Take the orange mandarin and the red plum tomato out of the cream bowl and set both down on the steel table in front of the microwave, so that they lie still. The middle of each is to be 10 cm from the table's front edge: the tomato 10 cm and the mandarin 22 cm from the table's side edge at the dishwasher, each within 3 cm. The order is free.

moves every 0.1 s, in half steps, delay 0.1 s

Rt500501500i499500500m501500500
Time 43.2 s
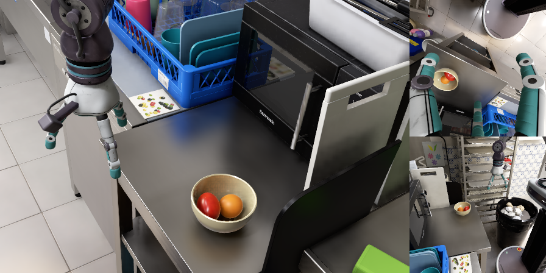C539 R468622389499600500445499583119t500431623i559534623m441534623e436518392

R506502500499502499500t500512500i490494500m510494500
R515508505500506497500
R531516510499512493500t500511499i491495499m509495499
R549524515500518489500t500507499i491495499m509495499
R563530521502524485500t500506500i490494500m510494500
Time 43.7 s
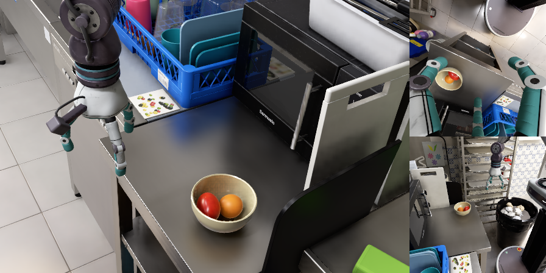C539 R473625390503600500451502587098t500444623i548528623m452528623e438520393

R571534524502528482500t500505500i490494500m510494500
R574536524504528480500t500505500i489494500m511494500
R573536523507530480500t500506500i490494500m510494500
R571536524507530480500t500508500i490494500m510494500
R571536524508530482500t500509500i490495500m510495500
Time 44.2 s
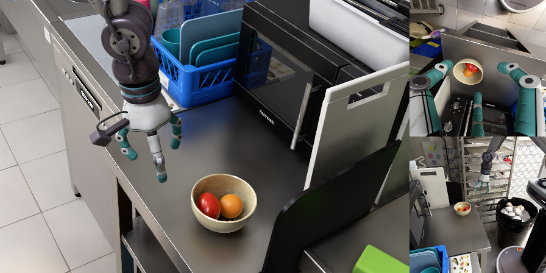C539 R493634396518598500475505597070t500453623i534520623m466520623e449529396

R570536523511530482500t500509500i496497500m504497500
R570538523511530482500t500510500i496498500m504498500
R568542524511528482500t500503500
R568546524512528484500t500503499i492496498m508496498
R560552521512524486500t500505500i499499500m501499500
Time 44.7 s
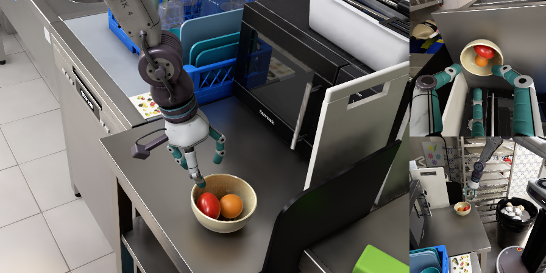C539 R512645402533594502502497600051t500464623i526515623m474515623e459543399

R550554516510518488500t500505500
R535548511506510492500
R520536507503504494500i498499500m502499500
R506520503t500501500i501500500m499500500
R500506500t500501500
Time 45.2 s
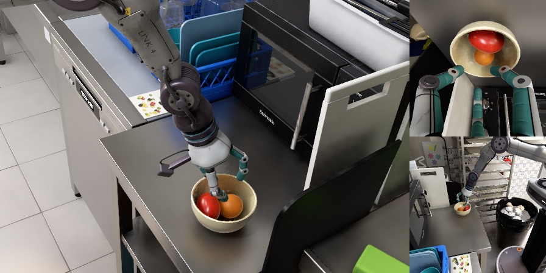C539 R522658406540592503514491599045t500469623i524514623m476514623e465558401

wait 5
R499498499
hold
hold
R500512500
R503528503
R508546506501500501500
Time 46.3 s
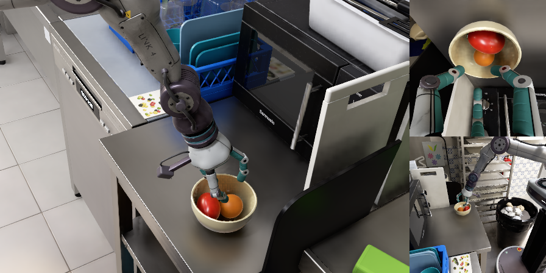C539 R522659406540591503514491599046t500470623i526515623m474515623e466560402

R511558506
R510554505
R508544503
R504532502
R503522500
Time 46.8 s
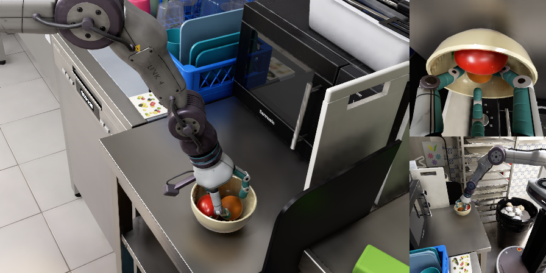C539 R525672408540592503514490599045t500470623i525514623m474515623e468573403

R501512499
hold
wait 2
Rt500504500i496498500
hold
Rt500504500i500500501
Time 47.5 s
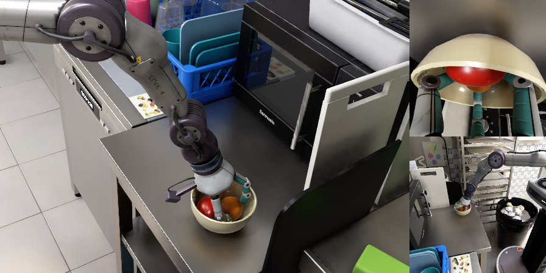C539 R526675408540592503514490599045t500472623i525515623m473515623e468577403

Rt500502499i496498499m505497499
Rt500505498i491495497m509495497
Rt500508497i486492495m514492496
Rt500509497i487493495m512493496
hold
hold
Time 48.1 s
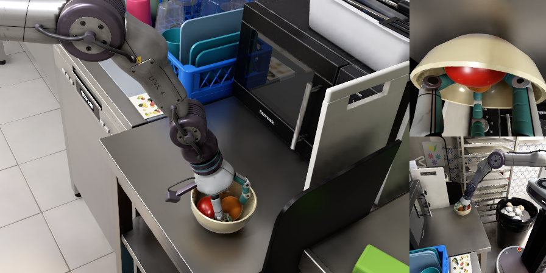C539 R526675408540592503514490599042t500473622i524514623m475514623e468577403

R500486500
R500470503t500508498i489494496
R498446507500498500500
R495428513499496501500
R476430530498492510500
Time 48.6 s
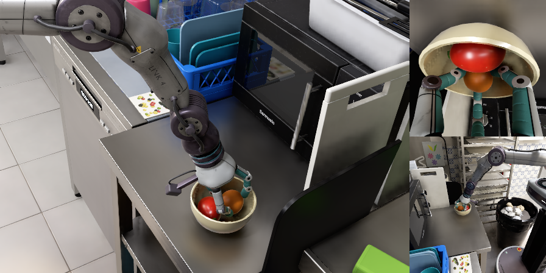C539 R526669409540592504513490599042t500473623i524514623m475514623e468571403

R454446548498488518500
R435470562496484525500
R425496572494482529500
R425522569493480528500
R434542561493482525500
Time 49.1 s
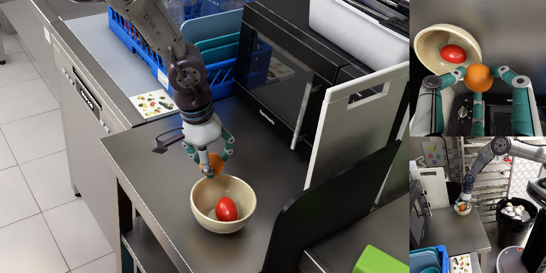C539 R513658422523597505503494600042t500473623i524514623m475514623e464558411

R453560543495488518500
R472570523497492511500
R487560509
R494540503
R497518500
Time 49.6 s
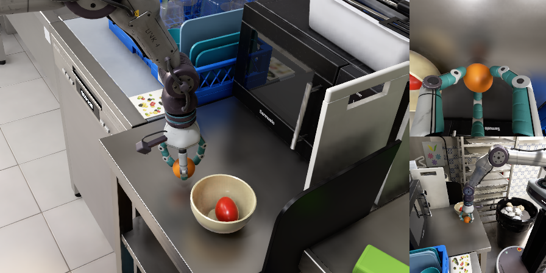C539 R502673432508600503493498600042t500473623i524514623m475514623e464570419

hold
hold
R500500497
R503502497
R504504499
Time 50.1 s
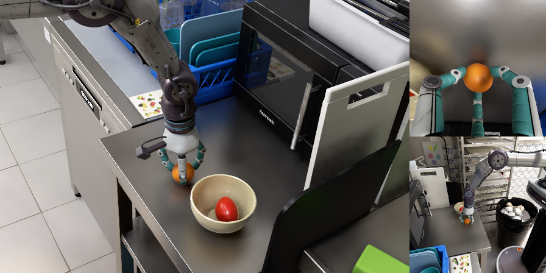C539 R502676432508600503493498600042t500473623i524514623m475514623e464573419

R501506499
R499506499
R499506499
R499498499
hold
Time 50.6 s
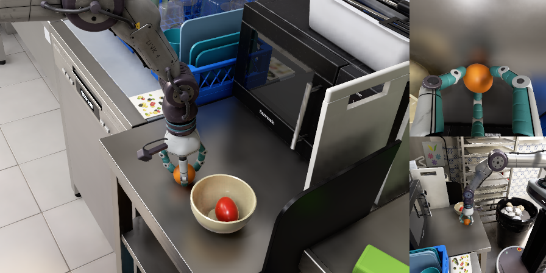C539 R503677432509600503493498600041t500473623i524514623m475514623e465575419

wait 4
Rt500504499i494497499m506497499
Rt500499500i499500500m501500500
Rt500498500i502501500m498501500
Rt500496500i503502500m497502500
Rt500492500i507504500m493504500
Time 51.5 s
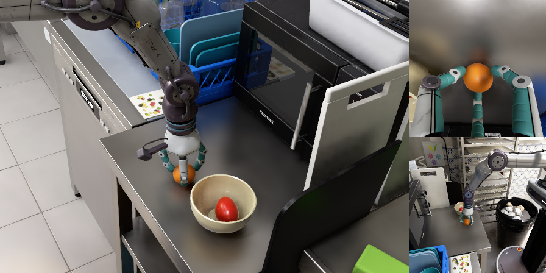C539 R503677432508600503493498600045t500471623i525515623m474515623e465574419

Rt500492500i507504500m493504500
Ri505503500m496502500
Rt500498500i502501500
hold
hold
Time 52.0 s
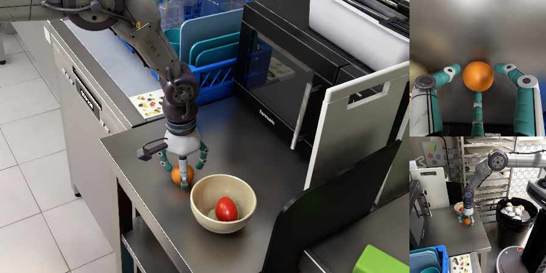C539 R503677432508600503493498600060t500463623i532518623m468519623e465574419

R499492499
R499480499
R497456497500496500500
R499430496499488499500
R508424488499478496500
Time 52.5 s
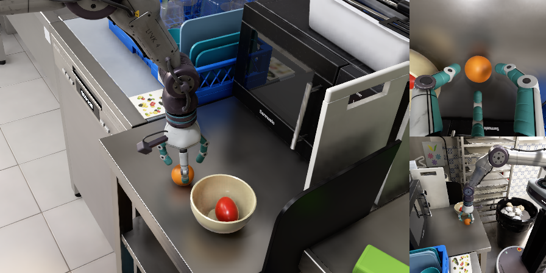C539 R503670432509600503490498600060t500463623i532518623m468519623e464570419

R520440471499468493500
R532462455496464493500
R542482442495464491500
R548492437495464488500
R549498436493464490500
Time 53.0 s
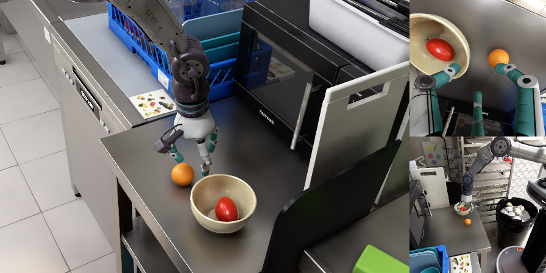C539 R511659422515599503461503592060t500463623i532518623m468519623e464560413

R547498438492466491500
R542500442492470491500
R533500453495476491500
R521500467495482494500
R511498482497490497500
